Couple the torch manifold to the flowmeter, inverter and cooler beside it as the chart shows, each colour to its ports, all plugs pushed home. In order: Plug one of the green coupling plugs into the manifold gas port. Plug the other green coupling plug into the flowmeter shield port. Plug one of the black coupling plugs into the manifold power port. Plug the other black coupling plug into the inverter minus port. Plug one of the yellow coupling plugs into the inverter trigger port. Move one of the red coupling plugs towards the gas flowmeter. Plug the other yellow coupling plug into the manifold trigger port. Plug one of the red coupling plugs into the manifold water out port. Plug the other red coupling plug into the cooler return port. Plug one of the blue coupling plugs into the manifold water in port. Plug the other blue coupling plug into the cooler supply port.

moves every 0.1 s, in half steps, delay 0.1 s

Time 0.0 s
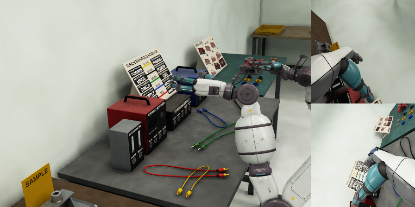C521 R622632715401487490488513599119t521486652i530630654m506630655e745730681 L524609608446490583584502555119t521513652i530370654m506370654e597718529

hold
R500494500e483504483 L500492500e510506530
R500478500e455506457 L501476499501500501500e530510581
R500460500501500501500e441494440 L501458499e543498611
R503448500e437478439 L503448500e546478617
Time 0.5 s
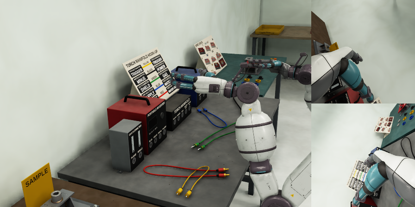C521 R622627715401486490488512599119t521486652i530630654m506630655e737730674 L524603607446489583584502555119t521514652i530370654m506370654e602718543

R503438500501500501500e435468446 L504438499501500501500e540462614
R501442499e447462454 L503442497e537456594
R500450497e461460460 L500450497e537454571
R501458499e475460459 L501458499500498500500e541454556
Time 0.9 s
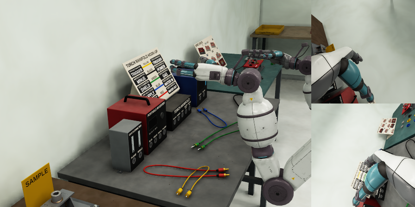C521 R622614715402486489488511599119t521486652i530630654m506630655e726721664 L525590607446488584584502554119t521514652i530370654m506370654e610709563

R501458501e477458458 L501460499e544452556
R501460501e477456455 L500462500e548450557
R500468500e481456448 L497468503e555448558
R496484501499502499500e489460439 L494484503e566454552
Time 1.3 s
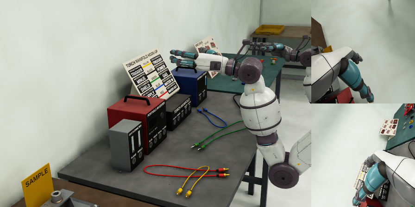C521 R623606715402486489488511599119t521486652i530630654m506630655e721712654 L525582607446489583584503554119t521514652i530370654m506370654e620698575

R494504503497502497500e486476445 L496502504497498497500e558468550
R499512501e488494466 L497512503e533488535
R499510501e491504489 L496512504e509502517
Re492500503 Le496498507
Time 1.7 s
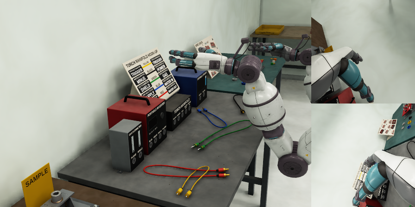C521 R622608715401487490489513599119t521486652i530630654m506630655e720709646 L524584608445491583584502555119t521514652i530370654m506370654e628694581

hold
hold
Ri499500500m500497500
Ri497500500m500476497
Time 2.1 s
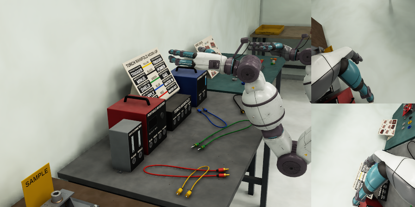C521 R622607715401487490489513599119t521486652i530630654m506630654e719709646 L524583608445490583583502555119t521514652i530370654m506370654e628694582

Ri494500500m501442479
Ri493500499m502432450
Rm502453445
Rm502482461
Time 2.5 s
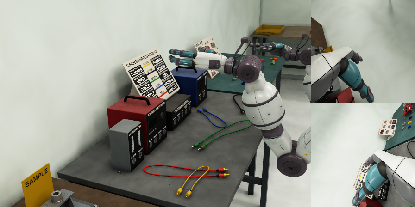C521 R622607715401487490489513599085t521486652i523626654m507558609e719709646 L524583608445490583583502555119t521514652i530370654m506370654e628694582

hold
hold
hold
Rm500500499 B506500507
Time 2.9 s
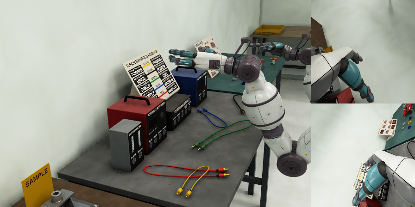C521 R622607715401487490489513599083t521486652i522625654m509555594e719709646 L524583608445490583583502555119t521514652i530370654m506370654e628694582

B519500523
B535500541
B545500553
B547500554
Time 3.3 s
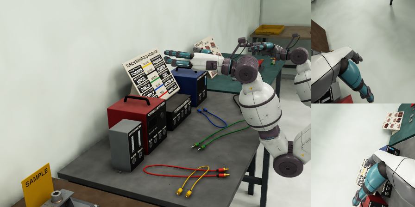C521 R604606712403486482480512597083t521486652i522625654m509555593e708709651 L515582596438490578578502562119t521514652i530370654m506370654e622694581

B540500546
B526500530
B509500512
L520490491501500501500
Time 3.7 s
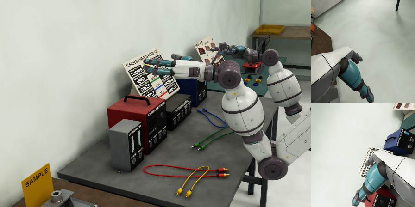C521 R572608708405487470469513594083t521486652i522625654m509555593e683709659 L498584582430491570571502571119t521514652i530370654m506370654e607694578

hold
hold
L490504504
hold
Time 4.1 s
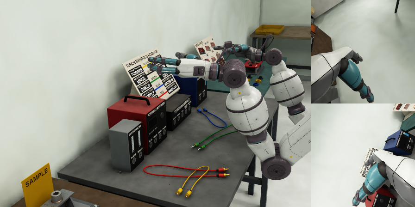C521 R576607707405487471469513594083t521486652i522625654m509555593e684709659 L501583582430490571571502571119t521514652i530370654m506370654e608694578

hold
hold
hold
hold
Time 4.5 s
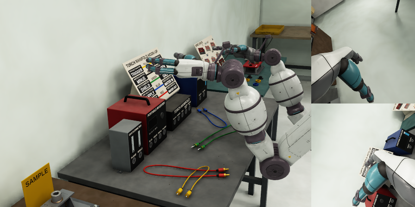C521 R575607707405487471469512594083t521486652i522625654m509555593e684709659 L501583582430490571571502571119t521514652i530370654m506370654e608694578

R494518494503496494500t500502501i499497501e530502532
R488540486507490487500t500505501i499494500e562500562
R488562480510486481500t500509501i500491500e571500565
R487576476512482476500t500511501i500491499e568496557
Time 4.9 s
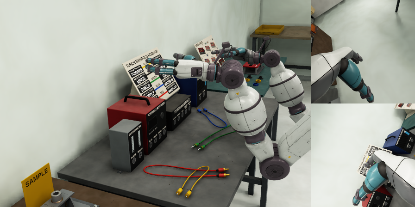C521 R574613705406494466466511593078t522489652i521619656m509555593e690709665 L500583582430490571571502571119t521514652i530370654m506370654e608694578

R484588471515480473500t500512501e563494553
R482588469515478473500t500507499i500495499
R482594472515478473500t500504498i500495500
R482592472518480473500t500506499i500494500
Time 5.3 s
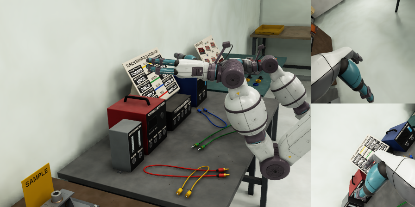C521 R570633698413516453454510588060t522502654i521611654m509555593e704708676 L501583582430490571571502571119t521514652i530370654m506370654e608694578

R482594472519480474500t500505500i500495500
R482594472519480474500t500506500
R482594469519480477500t500501500i500499500
R481592468519480477500t500507500i500493500m500500499
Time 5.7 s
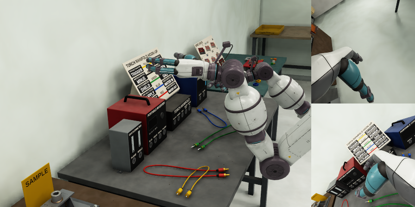C521 R567657691427540445442507581051t522508653i522605654m509555593e713705686 L501583582430490571571502571119t521514652i530370654m506370654e608694578

R480592469521482476500t500501500i500499500m500499500
R478590468521482478500t500503500i500498500m500499500
R477592467522482480500i500503500m500500501
R475592465522482480500
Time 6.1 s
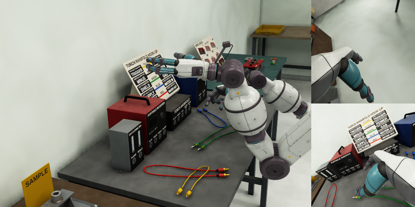C521 R563678683443560444432505573046t522511653i521602654m509554593e712702691 L501583582430490571571502571119t521514652i530370654m506370654e608694578

R474590464522482480500
R472590462522484483500
R474584464520486485500e476496505
R475574465517488488500
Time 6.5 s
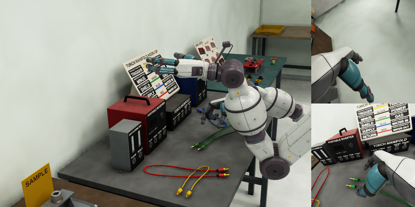C521 R557698675459575448424504565047t522512653i521604654m509554593e707701693 L501583582430490570571502571119t521514652i530370654m506370654e608694578

R480558472511494494500
R485544478
R493522487500500500500
hold
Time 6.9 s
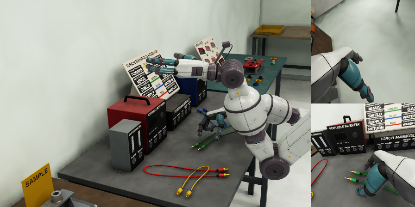C521 R554708671463579451422503563047t522512653i521604654m509554593e705703690 L501583582430490571571502571119t521514652i530370654m506370654e608694578

hold
hold
R497498486
R495496468
R493500455500498500500
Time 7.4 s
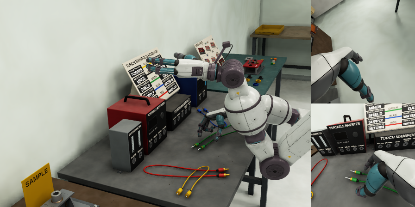C521 R554708670463579451422503563047t522512653i521604654m509554593e704703690 L501583582430490571571502571119t521514652i530370654m506370654e608694578

R491508452499498501500
R494522461499498501500
R497532472
R498532484499498501500
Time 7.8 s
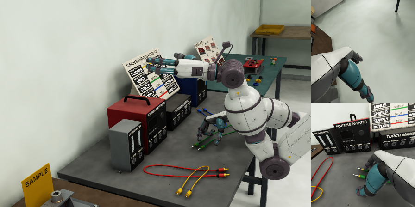C521 R552710660463578450422503562047t522512653i521604654m509554593e703705684 L501583582430490571571502571119t521514652i530370654m506370654e608694578

R497524494
R496514501
R492506506
R485500513
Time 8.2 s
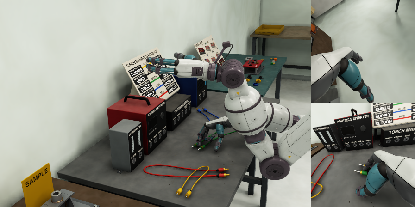C521 R552715658463578449421502561047t522512653i521604654m509554593e704706682 L501583582430490571571502571119t521514652i530370654m506370654e608694578

R478498517
R476498519e480490515
R481500517
R490496510
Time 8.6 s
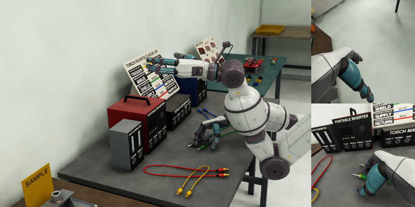C521 R548715661463578449421503561047t522512653i521604654m509554593e700705684 L501583582430490571571502571119t521514652i530370654m506370654e608694578

R500494500
hold
hold
R500500500
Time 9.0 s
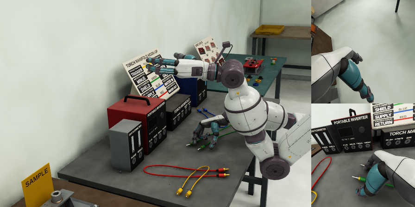C521 R547714662463578449421502561047t522512653i521604654m509554593e699704685 L501583582430490571571502571119t521514652i530370654m506370654e608694578

hold
Rt500500499i500498497
R499500499t500504494i500495491
R497500497t502508486i502492486
R499500496t502511482i503492484
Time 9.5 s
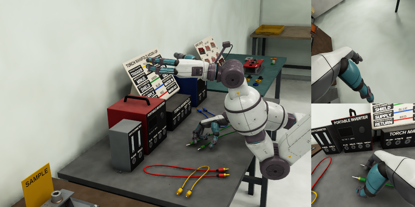C521 R546714662463578449421502561038t522517647i522597646m509554593e699704684 L501583582430490571571502571119t521514652i530370654m506370654e608694578

R499500496t502508486i503491489
R499500496t501508493i502491495
R497500497t500508498i501491499
R497500497t499508499i500495500
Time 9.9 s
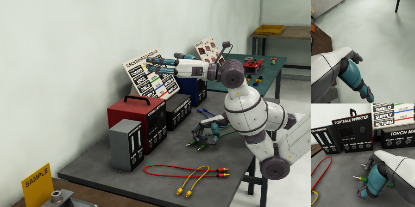C521 R546714661463578449421502561022t524528634i525586635m509554593e698704684 L501583582430490571571502571119t521514652i530370654m506370654e608694578

R497500494t500498501i500499500m500500499
Rt501503498i501493498m500500497
R499502496t500499500i500499500m500500499
R500510497t500504500m500500501
